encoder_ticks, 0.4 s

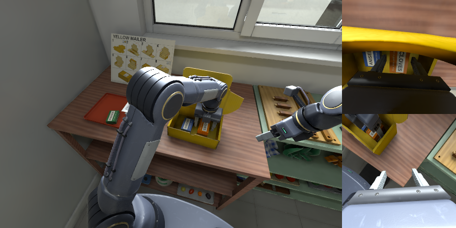R joints -19 1 -14 104 -7 61 -39, 426 -209 179, 25 24 -94, 70 -72 0, 72. L joints -42 48 -24 81 -1 63 24, 499 6 43, 0 0 -100, -2 -100 0, 69. Torso joints 386. Base. Head 18 48. Camera 47 24 598, 63 21 -74, 32 -95 0
1829,2064,1887,3226,1967,2745,1603,72,1570,2589,1780,2964,2031,2764,2322,69,386,0,0,2048,2258,2593

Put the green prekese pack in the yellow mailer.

1829,2064,1887,3226,1967,2745,1603,72,1565,2573,1778,2950,2028,2794,2323,69,386,0,0,2048,2256,2593
